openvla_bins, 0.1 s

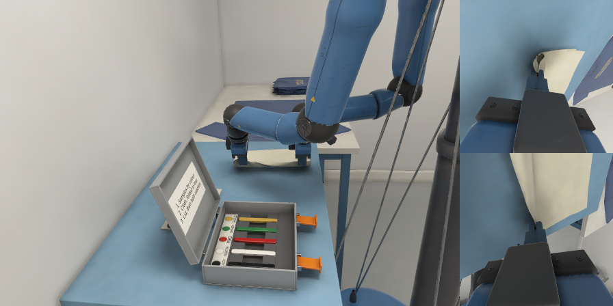R 249 28 1219, 13 63 77, 11 -78 62, 3. L 47 28 1254, 14 63 76, 11 -78 62, 3. Base. Camera 579, -7 -91 -41

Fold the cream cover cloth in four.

127 133 126 128 128 128 16 128 133 126 127 128 129 15 128 128 128
